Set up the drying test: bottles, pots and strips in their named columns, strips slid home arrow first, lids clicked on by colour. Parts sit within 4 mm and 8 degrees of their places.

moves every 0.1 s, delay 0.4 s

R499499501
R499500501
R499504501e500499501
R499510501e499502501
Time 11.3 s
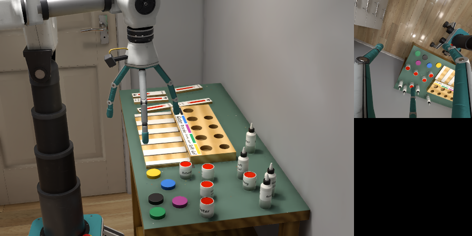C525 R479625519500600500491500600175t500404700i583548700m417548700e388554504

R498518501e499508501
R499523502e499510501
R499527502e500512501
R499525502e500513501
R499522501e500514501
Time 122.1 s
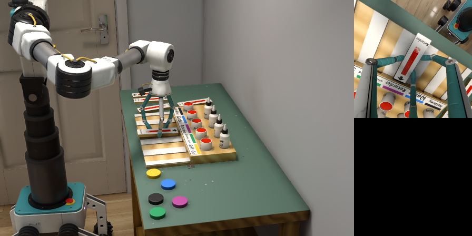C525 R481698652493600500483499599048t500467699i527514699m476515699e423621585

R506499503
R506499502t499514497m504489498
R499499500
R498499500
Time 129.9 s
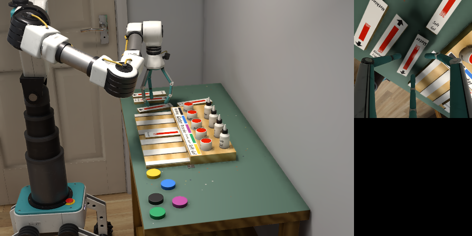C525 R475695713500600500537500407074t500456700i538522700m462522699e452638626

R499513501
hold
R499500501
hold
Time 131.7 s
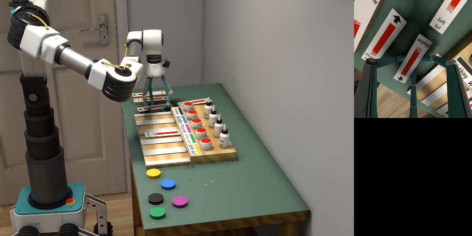C525 R475704713500600500537500407047t500468699i524516699m476516698e450642626

R490478491500463501500i492489497
R487483486500462501500
R486486483500462501500e494486479
R486490481500462501500i493489498m506490498
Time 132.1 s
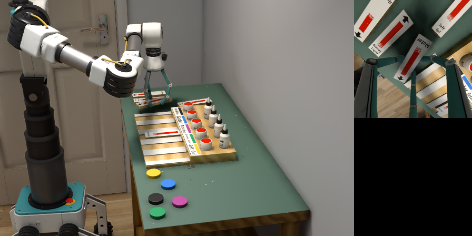C525 R475696712500600500554500416046t500468699i524516699m476515699e451638625

R486493480500462501500
R487496479500462501500
R489498478501461501500
R491500478501461501500
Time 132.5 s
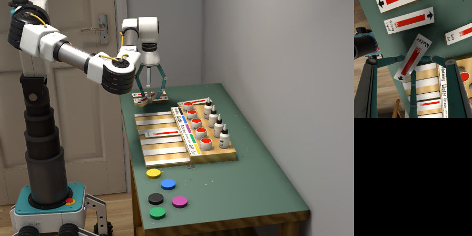C525 R470690707499600500587501450046t500468699i524515699m477515699e451633620

R494501477500462501500i494489497m505490498
R496502476500462501500
R499503476500462501500
R501504476501461501500
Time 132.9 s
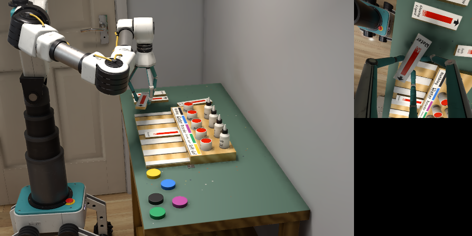C525 R466689699498600500600502496046t500468699i524515699m476515699e447630612

R504504477501461501500
R507504478501461501500
R509504478501462501500i495489498m504491498e488493485
R511504479501462501500e489493486
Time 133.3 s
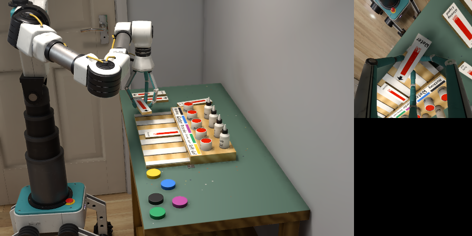C525 R465690690497600500590503543046t500467699i524514699m476514699e442629604

R513504480501462501500e490494487
R514505482501461501500e491496489
R515506483501461500500
R515508485501461500500
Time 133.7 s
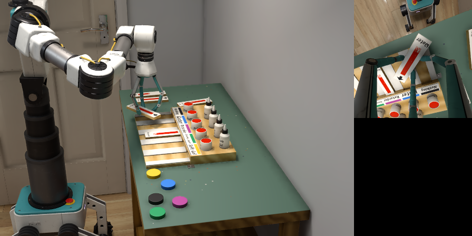C525 R468692681496600500560503580047t500467699i525514699m476514699e437628598

R514512487501462500500
R510511490501470501500
R505506495501482500500
R501501499
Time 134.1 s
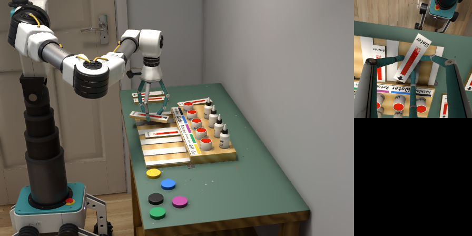C525 R473694675495600499522502598047t500467699i525514699m476514699e434626595

hold
hold
hold
R500500501
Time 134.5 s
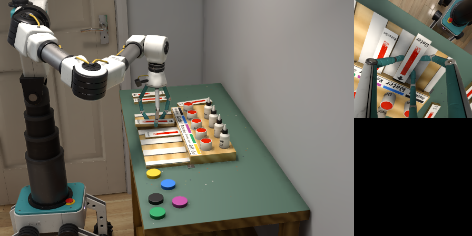C525 R477698671495600499483500599047t500467699i525514699m476514699e433626594

R501501501500500501500
R502503502
R502504502
R502504501
R503501501
R505500502
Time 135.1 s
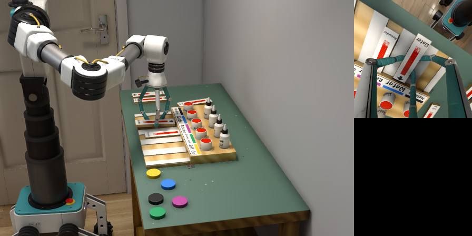C525 R477698671495600499482500598047t500467699i525514699m476514699e433627594

R506499502m502490499
R506499502
R506499502
R506499502
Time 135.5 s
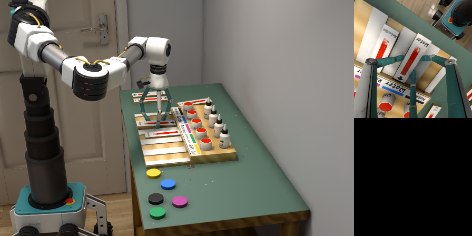C525 R478700671494600500483499598046t500467699i525514699m477514698e433627594

R506499503
R506499502
R506499502
R506499502
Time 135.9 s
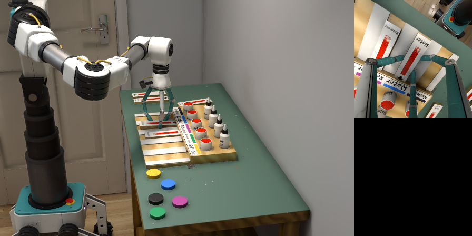C525 R481700672494600500483499598047t500467699i525514699m476514698e435628596

hold
R499499501
Ri488494496m509495497
hold
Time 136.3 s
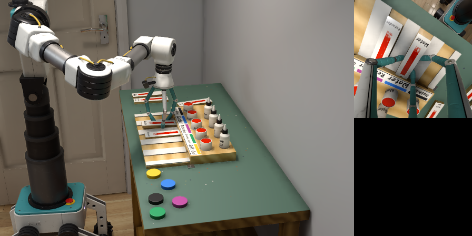C525 R483700672494600500483499598047t500467699i525514699m476514699e436628597

hold
Ri492492498m508492497
hold
Ri494491498
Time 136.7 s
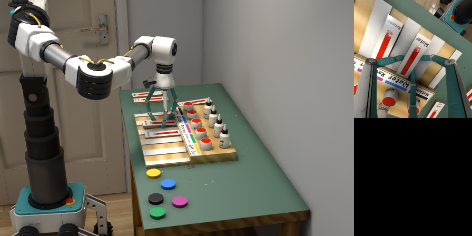C525 R484700672494600499483500598046t500466699i525514699m477514699e436628597

Rt500506499i497496499m503496499
R499498501t500499500i500500499m500501500
Ri501501500m499501500
Rt500499500i501501500m498501500
R499498501t500498500i502501500
R499497501t500497500i503501500m497501500
R499492504t500491500i510504501m489505501
R498484508500499500500i512505501m487505501
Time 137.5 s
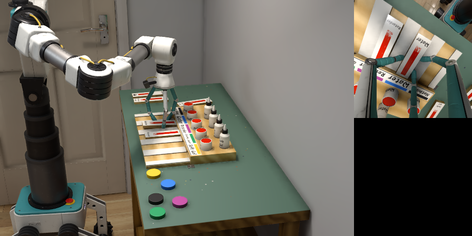C525 R484700672494600499483500598047t500466699i523516698m478516698e436628597

R498477521500498499500
R498475537500497499500i505502500
R500479551500496499500i502501500m498501500
R504484558500496499500
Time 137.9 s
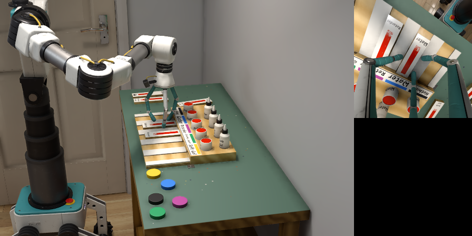C525 R484698673494600499482500598061t500459699i530519699m471519699e436627597

R509489559500496499500
R514493558500496499500
R520496556500496498500e525498549
R526497554500497498500e523496551
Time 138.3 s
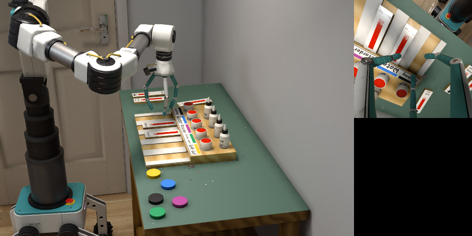C525 R484691686495600499479500598073t500456699i537522699m463522699e443626604

R532498551501497498500
R537499547501496498500
R541502542501496498500
R544506538500496498500
